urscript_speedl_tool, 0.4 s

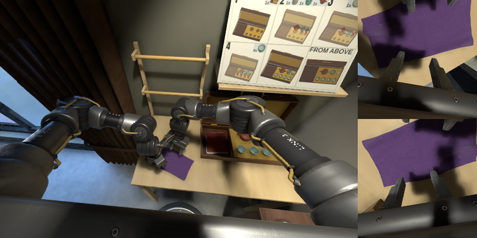R -15 682 323, -10 98 -15, -86 -1 51, 50. L -93 680 262, 13 99 8, 60 -1 -80, 50. Base. Head 5 52. Camera 758, 0 78 62, 100 0 0

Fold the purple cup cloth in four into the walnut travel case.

speedl(in_tool([0.014, 0.030, 0.003, 0.00, 0.00, 0.00]), a=5) # right
rq_move(140) # right
speedl(in_tool([0.007, 0.032, 0.001, 0.12, 0.01, -0.66]), a=5) # left
rq_move(140) # left
set_base([0.000, 0.000, 0.000])
set_head([0.00, 0.00])
